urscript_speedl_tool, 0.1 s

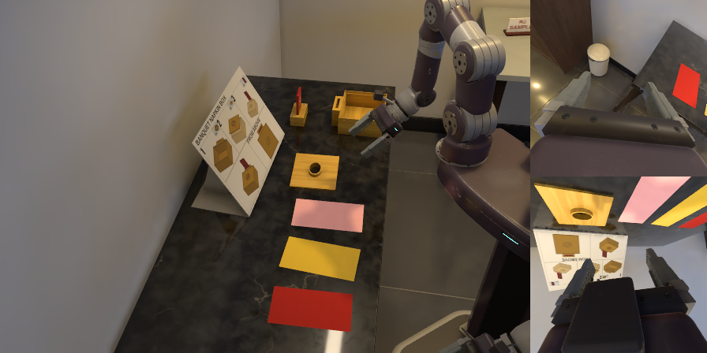R 232 1040 1285, -76 64 -16, 24 4 -97, 94. L 307 1052 530, -81 55 -17, -25 -6 97, 94. Base. Camera 1226, -3 67 74, 100 5 0

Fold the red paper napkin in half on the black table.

speedl(in_tool([-0.081, 0.069, 0.134, -0.84, -0.04, -1.32]), a=5) # right
rq_move(0) # right
speedl(in_tool([0.000, 0.000, 0.000, 0.00, 0.00, 0.00]), a=5) # left
rq_move(0) # left
set_base([0.000, 0.000, 0.00])
